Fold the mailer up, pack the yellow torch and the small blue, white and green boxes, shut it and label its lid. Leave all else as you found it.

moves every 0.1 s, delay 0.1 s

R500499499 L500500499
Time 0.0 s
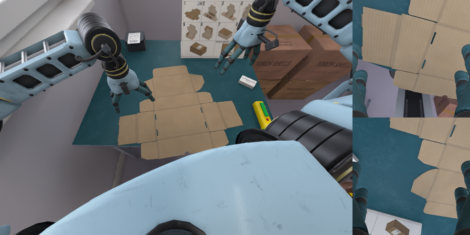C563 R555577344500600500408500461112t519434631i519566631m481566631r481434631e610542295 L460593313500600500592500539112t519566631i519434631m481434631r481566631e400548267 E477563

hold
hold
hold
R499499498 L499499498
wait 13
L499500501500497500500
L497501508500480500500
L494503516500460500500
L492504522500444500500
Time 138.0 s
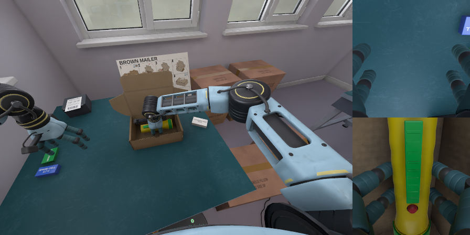C548 R473628349492594533479466592036t519475630i519527631m481526631r481475630e548554311 L398603306500600500402500479093t519555631i519445632m481445632r481555631e373556234 E491547

R503480493t500496500i500504500m500504500r500496500
R504466487t500493500i500505500m500506500r500493500
R504456484t500493500i500505500r500493500e508474499
R504463486t500496500i500503500m500503500r500496500
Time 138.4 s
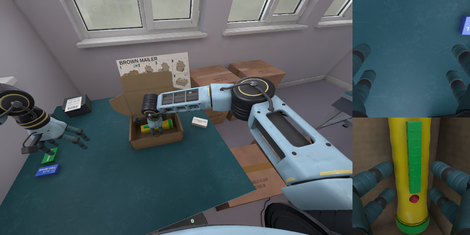C548 R473623347492594533479466592044t519470630i519531631m481531631r481470631e550551311 L398603306500600500402500479093t519555631i519445632m481445632r481555631e373556234 E491547

R503477491
R502491496
hold
hold
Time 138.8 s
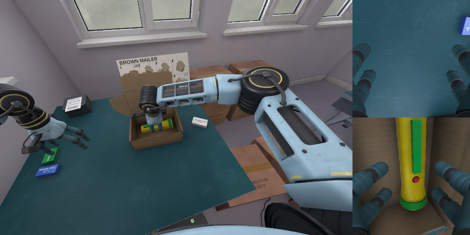C548 R474614344492594533479466592051t519466630i519534631m481534631r481466631e552545311 L398603306500600500402500479093t519555631i519445632m481445632r481555631e373556234 E491547

hold
hold
R504481493500502500500t500488500i500512500m500512500r500488500
R509465488500505501500t500476500i500524500m500524500r500476500
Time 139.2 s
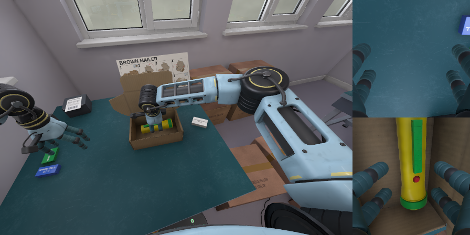C548 R474614344492594533479466592051t519466630i519534631m481534631r481466631e552545311 L398603306500600500402500479093t519555631i519445632m481445632r481555631e373556234 E491547

R524460489498515502500t500475500i500526500m500526500r500474500
R540469494496527504500t500484500r500482500
R557481502494539506500
R568490508493548507500
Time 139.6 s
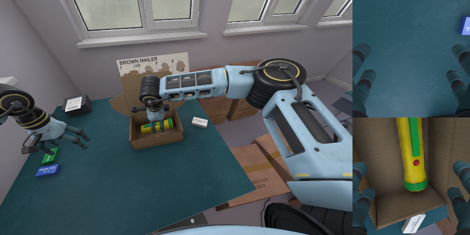C548 R480604341494594533492467594102t519440631i519558631m481558631r481442631e558540310 L398603306500600500402500479093t519555631i519445632m481445632r481555631e373556234 E491547

R575495511492553507500
R577497512492556507500
R578498512492556508500
R578498512492557508500e549501483
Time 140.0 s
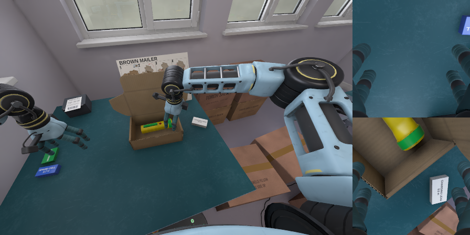C548 R501601344502597526544476586107t519439631i519561631m481561631r481439631e573540308 L398603306500600500402500479093t519555631i519445632m481445632r481555631e373556234 E491547

R579498512492557508500e547503481
R577498513492557507500
R567501518492556507500
R552506525491556507500
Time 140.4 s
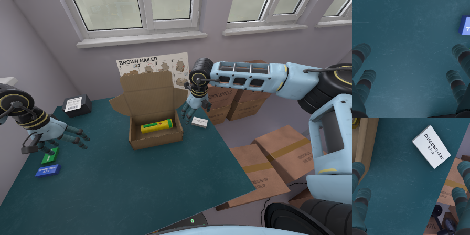C548 R526601348505599515588488546107t519439631i519561631m481561631r481439631e589541302 L398603306500600500402500479093t519555631i519445632m481445632r481555631e372556234 E491547

R526514538491556508500
R504519547492553507500
R493517539495539505500
hold
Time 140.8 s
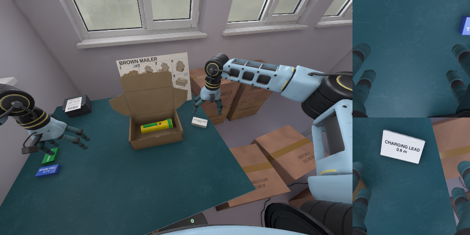C548 R537604358502600502599499487107t519439631i519562631m481561631r481439631e590544302 L397603306500600500402500479093t519555631i519445632m481445632r481555631e372556234 E491547

hold
hold
hold
hold
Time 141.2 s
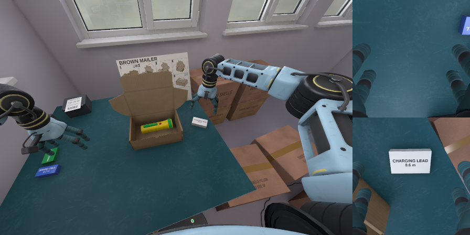C548 R536607364500600499595500468107t519439631i519562631m481561631r481439631e585546305 L398603306500600500402500479093t519555631i519445632m481445632r481555631e372556234 E491547

R499520496
R498539492
R499554490500499500500e500519502
R499557491e498518502
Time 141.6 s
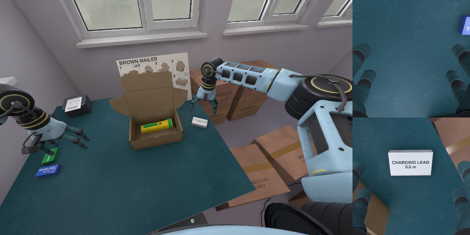C548 R535611363500600500595500468107t519439631i519562631m481561631r481439631e585548305 L398603306500600500402500479093t519555631i519445632m481445632r481555631e372556234 E491547

R500551493e497517502
R500541496
R500526497
hold
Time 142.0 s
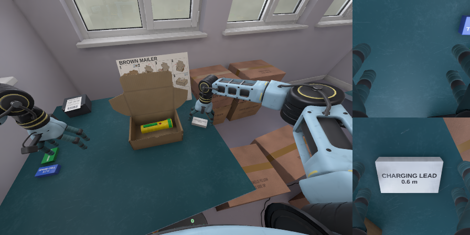C548 R535628361500600499595500469107t519439631i519562631m481561631r481439631e584553306 L398602306500600500402500479093t519555631i519445632m481445632r481555631e372556234 E491547

R501504499
hold
hold
hold
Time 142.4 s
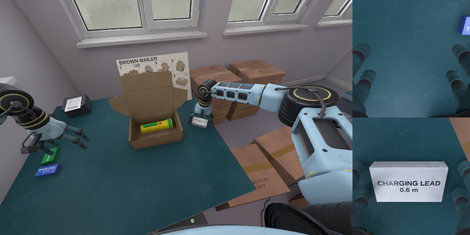C548 R535631361500600500595500469107t519439631i519562631m481561631r481439631e584555306 L398602306500600500402500479093t519555631i519445632m481445632r481555631e372556234 E491547

R500499499t500512500i500488500m500488500r500512500
hold
Rt500512500i500488500m500488500r500511500
Rt500511500i500489500m500489500r500511500
Rt500505500i500495500m500495500r500510500
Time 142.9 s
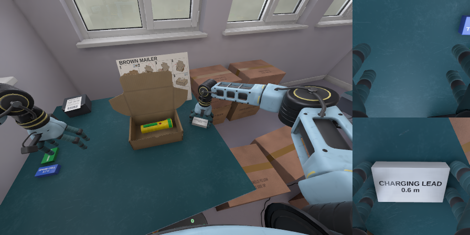C548 R535631361500600500595500469084t519450631i519551631m481550631r481449631e584555306 L398602306500600500402500479093t519555631i519445632m481445632r481555631e372556234 E491547

R501500499t500502500r500503500
Rt500507501i500486501m500487501r500510501
Rt500513500i500477500m500478500r500518500
Rt500514500i500476500m500477500r500521500
Ri500478499
Rt500514500m500479499
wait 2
R500488499
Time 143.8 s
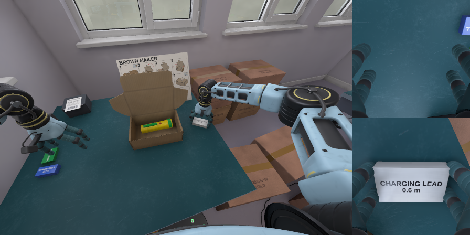C548 R535631361500600500595500469078t519453631i519548631m481547631r481452631e584555306 L398602306500600500402500479093t519555631i519445632m481445632r481555631e372556234 E491547

R500476499
R500457499
R500445497500499500500
R496440489500497500500
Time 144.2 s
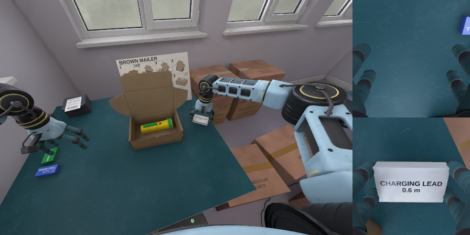C548 R535623361500600500595500469078t519453631i519548631m481547631r481452631e585552305 L398602306500600500402500479093t519555631i519445632m481445632r481555631e372556234 E491547

R489442479500494500500
R478451466500490500500
R467461458499487500500
R453476458499484500500
